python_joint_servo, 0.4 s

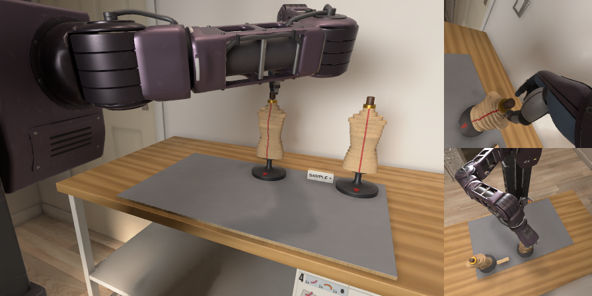R joints 96 52 -79 79 90 -69 1, 600 -245 275, 0 0 -100, 90 44 0, 19, tips 13 17 104, 13 62 106, 5 37 62, -8 34 56, -18 33 50. Torso joints 665. Base. Camera -207 -421 360, 87 37 -31, 39 -92 -1
arm.servo_j([1.672, 0.903, -1.380, 1.376, 1.565, -1.204, 0.018])
arm.gripper.move(0.019)
arm.move_thumb(0.013, 0.017, 0.104)
arm.move_index(0.013, 0.062, 0.106)
arm.move_middle(0.005, 0.037, 0.062)
arm.move_ring(-0.008, 0.034, 0.056)
arm.move_little(-0.018, 0.033, 0.050)
torso.move(0.665)
base.move(0.000, 0.000, 0.000)

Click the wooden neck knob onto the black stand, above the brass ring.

arm.servo_j([1.691, 0.956, -1.365, 1.454, 1.571, -1.238, 0.050])
arm.move_middle(0.005, 0.036, 0.062)
